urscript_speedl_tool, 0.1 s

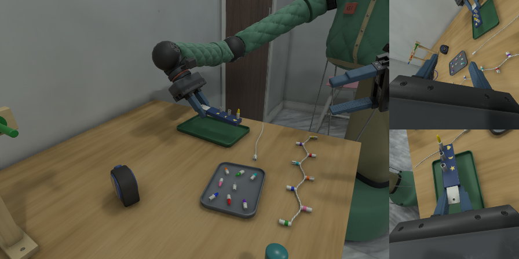R 18 293 684, 53 76 -37, -62 6 -78, 22. L 281 182 472, -94 31 16, 34 88 32, 69. Camera 1132, -3 46 89, 100 6 0

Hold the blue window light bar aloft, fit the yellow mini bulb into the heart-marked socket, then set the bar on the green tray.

speedl(in_tool([-0.055, -0.001, -0.020, -0.11, -0.09, -0.09]), a=5) # right
rq_move(255) # right
speedl(in_tool([0.002, 0.000, 0.002, 0.00, 0.00, 0.00]), a=5) # left
rq_move(94) # left
